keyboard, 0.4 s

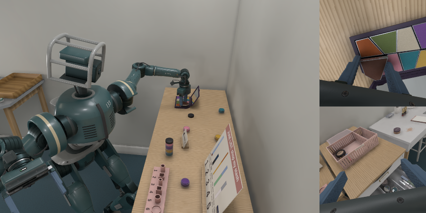R -330 559 439, 64 46 -61, -69 0 -72, 110. L 160 796 1452, 0 100 0, 56 0 83, 50. Base. Camera 831, 0 50 87, 100 1 0

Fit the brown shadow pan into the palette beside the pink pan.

L> f6 x3
